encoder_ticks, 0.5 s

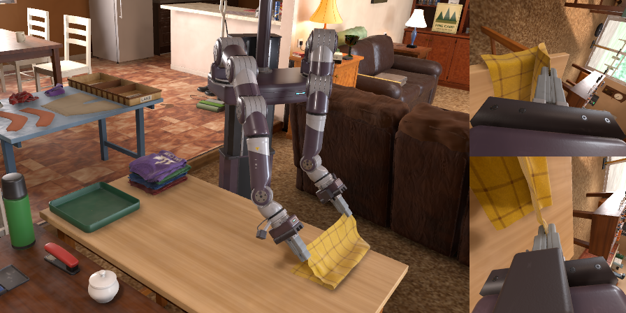R joints 6 101 14 39 -65 -31 -56, 633 -143 890, 61 41 -68, 58 35 73, 5. L joints -29 71 69 32 68 -44 -100, 462 129 893, 63 39 -68, 57 36 74, 2. Torso joints 976. Base. Camera 1591 -795 1711, -84 36 -40, 37 93 5
2114,3195,2208,2490,1304,1698,1415,5,1716,2852,2832,2418,2819,1546,913,2,976,0,0,2048

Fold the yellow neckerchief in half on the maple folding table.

2125,3243,2189,2471,1278,1711,1425,0,1693,2912,2800,2400,2834,1571,924,0,976,0,0,2048
